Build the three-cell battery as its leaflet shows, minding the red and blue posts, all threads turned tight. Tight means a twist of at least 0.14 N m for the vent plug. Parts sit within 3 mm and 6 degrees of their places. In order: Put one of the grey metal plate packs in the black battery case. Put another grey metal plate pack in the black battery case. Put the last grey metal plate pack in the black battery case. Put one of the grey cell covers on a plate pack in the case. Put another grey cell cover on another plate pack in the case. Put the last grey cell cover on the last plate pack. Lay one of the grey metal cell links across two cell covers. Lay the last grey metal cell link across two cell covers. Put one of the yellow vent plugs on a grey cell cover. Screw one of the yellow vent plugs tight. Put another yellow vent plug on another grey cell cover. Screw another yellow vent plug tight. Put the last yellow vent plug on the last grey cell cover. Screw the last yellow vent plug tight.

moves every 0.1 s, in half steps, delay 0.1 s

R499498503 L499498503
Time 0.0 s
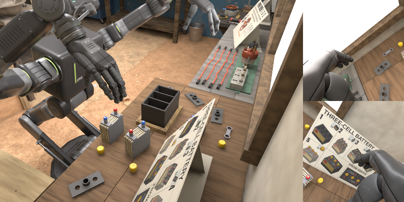C537 R469583375500600500588500453096t515488623i521606624m504606625r487607622l472604602e386578363 L547576469500600500412500547096t515512623i521394624m504394625r487393622l472396602e507571545

L499500503
hold
R498500501e494494499 L498500501e499494503
Re492488498 Le499490506
Re490484500 Le498486508
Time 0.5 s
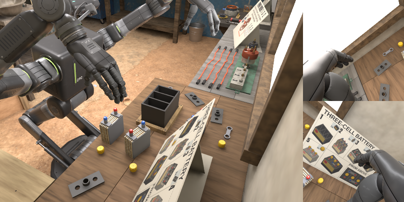C537 R469583375500600500588500453096t515488623i521606624m504606625r487607622l472604602e385578363 L548576470500600500412500547096t515512623i521394624m504394625r487393622l472396602e508570545

Re490484500 L499502503e500488510
Re488480501 Le498484511
Re486478500 Le496480512
Re486476500 Le496478512
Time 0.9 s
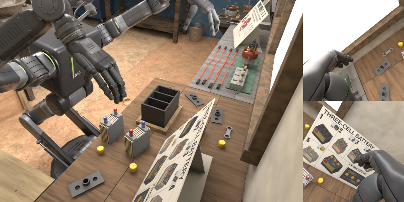C537 R469583375500600500588500453096t515488623i521606624m504606625r487607622l472604602e383574363 L548576469500600500412500547096t515512623i521394624m504394625r487393622l472396602e507567547

Re484474501 Le497478514
R499500503e486472500 Le497476514
Re484470501 Le497474514
Re484468501 Le496474512
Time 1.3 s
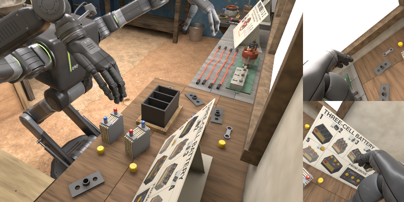C537 R469583375500600500588500453096t515488623i521606624m504606625r487607622l472604602e380569363 L548576469500600500412500547096t515512623i521394624m504394625r487393622l472396602e506562549

Re486472500 Le498476511
Re487472499 Le498476511
Re486468500 Le496472512
R497498502e487468502 L498498504e496472512
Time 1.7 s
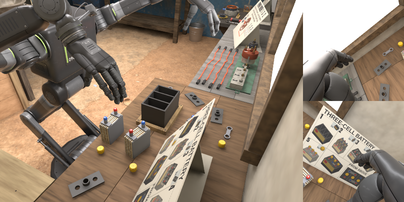C537 R469583375500600500588500453096t515488623i521606624m504606625r487607622l472604602e377563363 L548576469500600500412500547096t515512623i521394624m504394625r487393622l472396602e506557552

Re488470501 Le498474511
Re490468500 Le498474508
R499496503e490466500 Le498470508
Re490464500 L498498501e497470509
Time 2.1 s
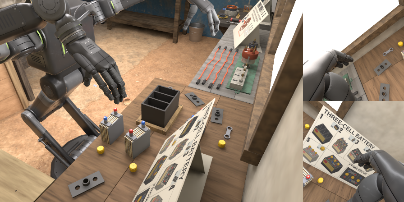C537 R469583375500600500588500453096t515488623i521606624m504606625r487607622l472604602e374556364 L547576470500600500412500547096t515512623i521394624m504394625r487393622l472396602e505551554

Re491468501 Le498472508
Re493474500 Le500478507
Re494482499 Le499482506
Re497484499 Le499486503
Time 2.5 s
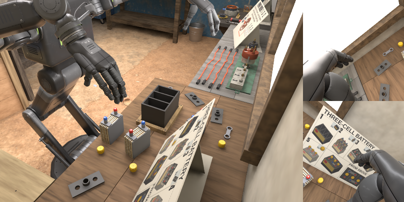C537 R469583375500600500588500453096t515488623i521606624m504606625r487607622l472604602e372550364 L548576469500600500412500547096t515512623i521394624m504394625r487393622l472396602e505546555

R497496502e497488499 L498496504e499490503
Re497490499 Le499492503
hold
R499496503
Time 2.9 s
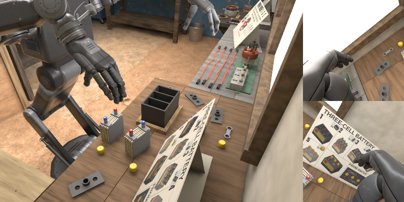C537 R469583375500600500588500453096t515488623i521606624m504606625r487607622l472604602e372547363 L547576470500600500412500547096t515512623i521394624m504394625r487393622l472396602e505544556

hold
L498496501
hold
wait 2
B506501496
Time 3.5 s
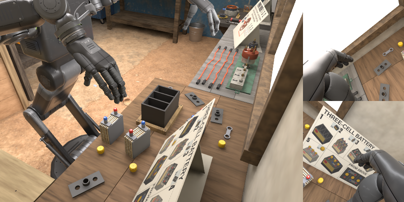C537 R469583375500600500588500453096t515488623i521606624m504606625r487607622l472604602e372547363 L547576469500600500412500547096t515512623i521394624m504394625r487393622l472396602e505543556

B518504487
B533508477
B544510470
B549511468
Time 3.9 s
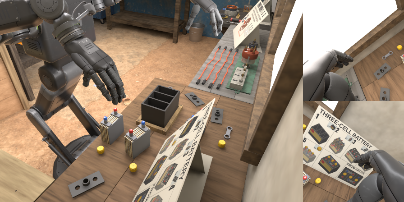C537 R469582371501600500587499450096t515488623i521606624m504606625r487607622l472604602e374547363 L551574463501600500413501550096t515512623i521394624m504394625r487393622l472396602e513543551

B547510468
B539509473
B525506482
B510502493
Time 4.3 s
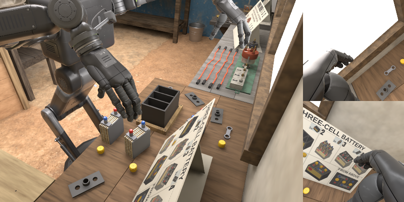C537 R481584359499600500582501443096t515488623i521606624m504606625r487607622l472604602e381547360 L570577443499600500418499557096t515512623i521394624m504394625r487393622l472396602e536543535

hold
hold
hold
hold
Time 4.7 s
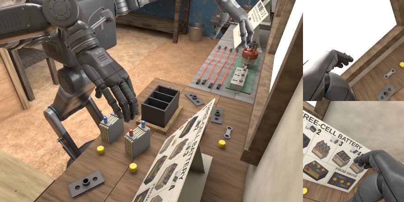C537 R478582358501600500581500442096t515488623i521606624m504606625r487607622l472604602e381547360 L569575442500600500419500558096t515512623i521394624m504394625r487393622l472396602e539543533

hold
hold
hold
hold
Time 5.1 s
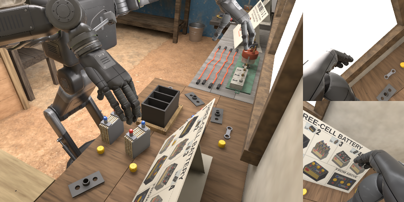C537 R480583357500600500581501442096t515488623i521606624m504606625r487607622l472604602e382547359 L571576441500600500419499558096t515512623i521394624m504394625r487393622l472396602e539543532

hold
hold
E506510
E519531
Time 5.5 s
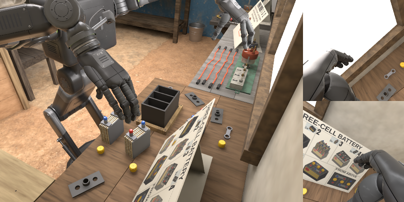C537 R479583358500600500581500442096t515488623i521606624m504606625r487607622l472604602e382547359 L570576441500600500419500558096t515512623i521394624m504394625r487393622l472396602e539543533

E533554
E538563
E530550
hold
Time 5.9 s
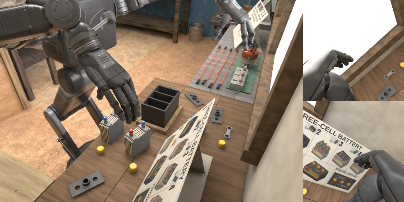C537 R480583358500600500581500442096t515488623i521606624m504606625r487607622l472604602e382547359 L570576441500600500419500558096t515512623i521394624m504394625r487393622l472396602e539543533

hold
hold
hold
hold
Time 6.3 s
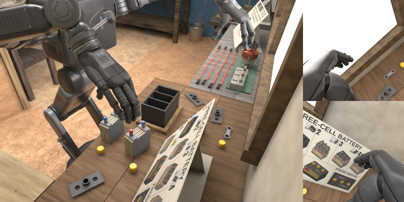C537 R479583358500600500581500442096t515488623i521606624m504606625r487607622l472604602e382547359 L570576441500600500419500558096t515512623i521394624m504394625r487393622l472396602e539543533

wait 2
Li499500500m500504500
Li498500500m500524497r500516501l500505502
Li496500500m501550480r500543492l502529507
Li495500500m502554456r502562465l506558491
Lm502533457r503547448l507558463
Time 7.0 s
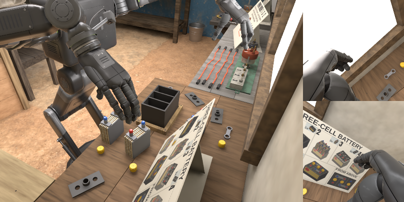C537 R479583358500600500581500442096t515488623i521606624m504606625r487607622l472604602e382547359 L570576441500600500419500558089t515512623i519394624m504422620r487414622l472406606e539543533

Lm501511475l505531455
Lm500502493r501503481l501506468
Lm500501495
L498498501t500499501i500502501r500499496l500500495
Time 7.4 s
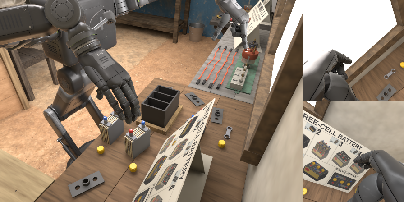C537 R479583358500600500581500442096t515488623i521606624m504606625r487607622l472604602e382547359 L570576441500600500419500558071t515512623i515396624m506456579r490461570l479461564e539543533

L491500494500508500500t500495501i500505501l500500498
L482500483500520500500
L469508470500538500500t500493501i500504500
L460516459500554500500t500491502i500507501m500500499r500500499
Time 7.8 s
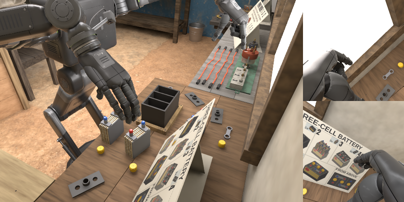C537 R479583358500600500581500442096t515488623i521606624m504606625r487607622l472604602e382547359 L569576439500600500422500563065t515509624i515401625m506456574r490460567l479461560e539544532

L453536452500570500500t500500501i500501500m500501500
L449554450498582501500t500499500i500502500m500501500
L453576452498588501500t500489502i500514501m500500498r500500498l500500498e510554475
L460588459498588501500t500501499i500498500m500499500r499500500l501500500
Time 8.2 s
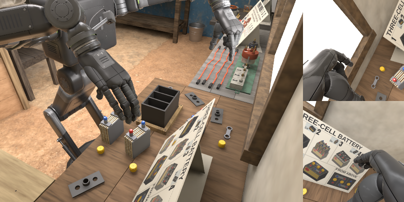C537 R479583358500600500581500442096t515488623i521606624m504606625r487607622l472604602e382547359 L560583430500600501458499591058t515504625i515405626m506457574r490460566l479461560e541551528

L464598466498586501500t500503499r500500501l500500501
L465602468498586501500
L468602468497586499500t500502499
L469598470497584499500
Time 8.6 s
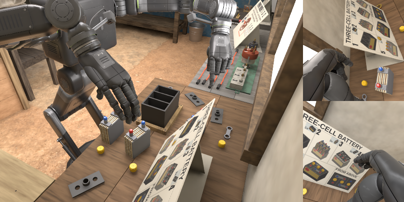C537 R479583358500600500581500442096t515488623i521606624m504606625r487607622l472604602e382547359 L552602421499600501517499598059t515503625i515404626m506456574r490460566l478461560e542564519

L471592473499574498500
L476580477500562500500
L485562488500540500500e480526446
L492550495500520500500e486518471
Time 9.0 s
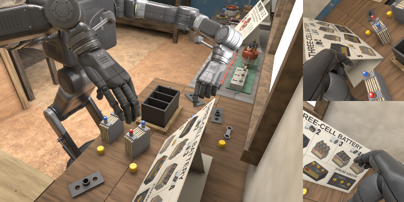C537 R479583357500600500581500442096t515488623i521606624m504606625r487607622l472604602e382547359 L547621415500600500564500577059t515504624i515403626m506456574r490460566l478461560e538576504

L498528501499506498500
hold
hold
L499498503
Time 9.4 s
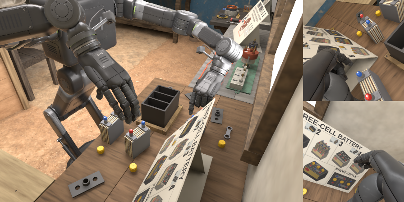C537 R479583358500600500581500442096t515488623i521606624m504606625r487607622l472604602e382547359 L546628414500600500571500571059t515504624i515403626m506456574r490460566l478461560e537579500

hold
hold
hold
L499496506
L500496507
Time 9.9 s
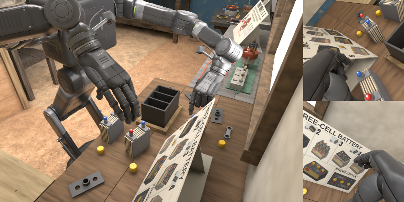C537 R479583357500600500581500442096t515488623i521606624m504606625r487607622l472604602e382547359 L546628414500600500571500571059t515504624i515403626m506456574r490460566l478461560e537579500

hold
hold
hold
L498512501
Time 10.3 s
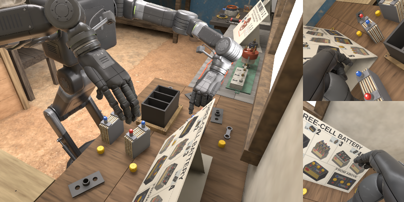C537 R479583358500600500581500442096t515488623i521606624m504606625r487607622l472604602e382547359 L546628415500600500571500571059t515504624i515403626m506456574r490460566l478461560e537579501

L500526500
L501536502
L501534502
L499534503
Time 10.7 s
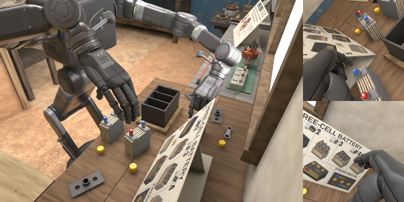C537 R479583357500600500581500442096t515488623i521606624m504606625r487607622l472604602e382547359 L546633415500600500571500571059t515504624i515403626m506456574r490460566l478461560e536581500

L498526504
L498516504
hold
hold
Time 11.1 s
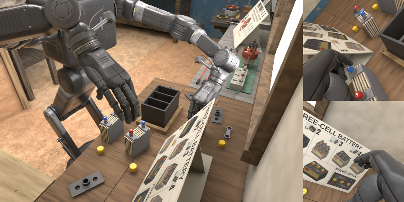C537 R479583358500600500581500442096t515488623i521606624m504606625r487607622l472604602e382547359 L546639415500600500571500571059t515504624i515403626m506456574r490460566l478461560e536584500

Lt500497500i500501500
Lt500495500i500504500
Lt500495500
Lt500495500i500503500
Lt500495500i500503500
Lt500495500i500503500
Lt499500500i500503500
Li500503499
Lt500492500i500505500r500500499l501500499
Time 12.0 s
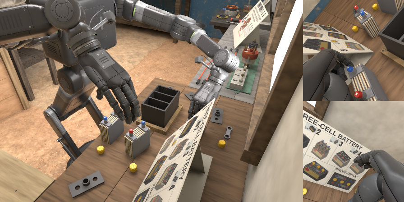C537 R479583358500600500581500442096t515488623i521606624m504606625r487607622l472604602e382547359 L546638415500600500571500571049t515497624i515410626m506456574r490460566l478461560e536584500

Lt501476499i501519500m500500497r500500497l501500498
Lt502462495i502532497l501500497
Lt502460493i502536495m500500497r500500497
Lt503460492i503538494m500500497r500500497l501500497
Lm500500497r500500497
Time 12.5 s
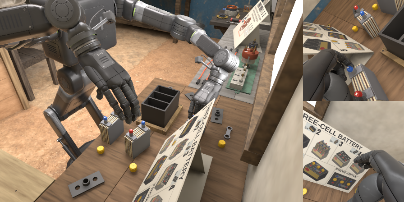C537 R479583358500600500581500442096t515488623i521606624m504606625r487607622l472604602e382547359 L546638415500600500571500571045t515493625i515412626m506456571r490460563l479461557e536584500

Li503538493m500500497r500500497l500500498
Lt502461492m500500497r500500497l500500498
hold
Lm500500497r500499497l500499498
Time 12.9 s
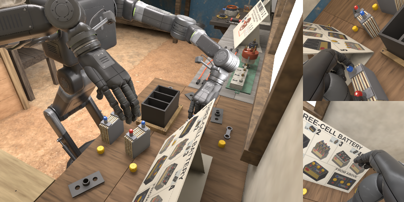C537 R479583358500600500581500442096t515488623i521606624m504606625r487607622l472604602e382547359 L546638415500600500571500571044t516493625i516412626m506456567r491460559l479461554e536584500

L500496500
Lm500500497
L500492500m500499498r499499499l500499499
L498486501
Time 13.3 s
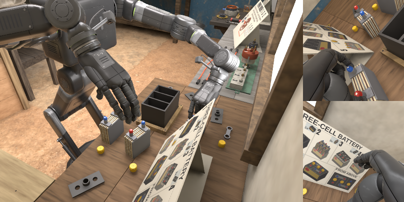C537 R479583358500600500581500442096t515488623i521606624m504606625r487607622l472604602e382547359 L546638415500600500571500571044t516493625i516412626m506456564r491459557l479460552e535584500

L498478501
L497466502497502499500r500498499l500499499
L494452506497508499500
L489442512500514500500
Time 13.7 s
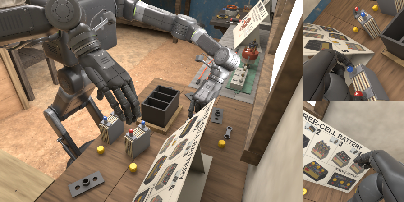C537 R480583357500600500581500442096t515488623i521606624m504606625r487607622l472604602e382547359 L546636415500600500571500570045t516493625i516412626m506455563r490458556l478459551e536584500

L484428515500520500500e504468495
L480424517500526500500e503464493
L478428521498532501500e503464493
L476434525500536500500e500468493
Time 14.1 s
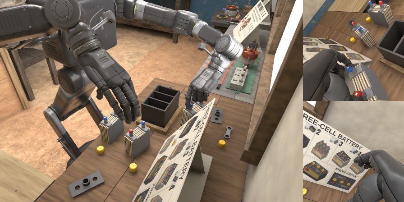C537 R479583357500600500581500442096t515488623i521606624m504606625r487607622l472604602e382547359 L543624417500600500581500558045t515493625i515412626m506455563r490457556l478458551e537579500

L472434527500538500500e499470491
L470434527500540500500e497472488
L468436528501540502500e495472489
L469442529501538502500e497476488
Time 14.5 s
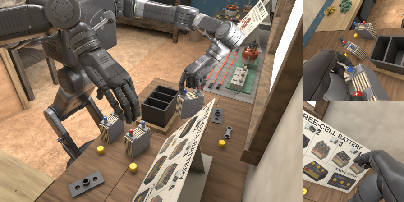C537 R479583357500600500581500442096t515488623i521606624m504606625r487607622l472604602e382547359 L537613422500600500594500535045t515493625i515412626m506455563r490457556l478458551e537573500

L467444530500538500500e498476494
L465450534500540500500e500480496
L463458535500538500500e501482497
L460464538501538502500e500484504
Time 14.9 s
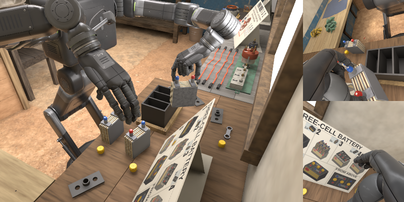C537 R479583357500600500581500442096t515488623i521606624m504606625r487607622l472604602e382547359 L531604428500600500600500508045t515493625i515412626m506455563r490457556l478458551e537569499

L457472540501538502500e502490506
L454480544500540500500e504486510
L454486544500538500500e505480511
L454494544500538500500e504480514
